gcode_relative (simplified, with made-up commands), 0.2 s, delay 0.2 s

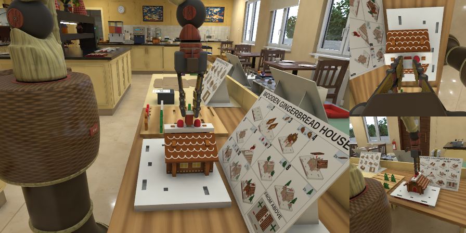R 556 -45 215, 2 -2 -100, -98 -21 -1, 24. Base. Camera 594 -718 445, -12 93 -35, 99 13 1

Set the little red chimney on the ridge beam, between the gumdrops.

G91 G1 X-0.3 Y0.0 Z-0.7 A0.0 B0.0 C0.0 S15.6
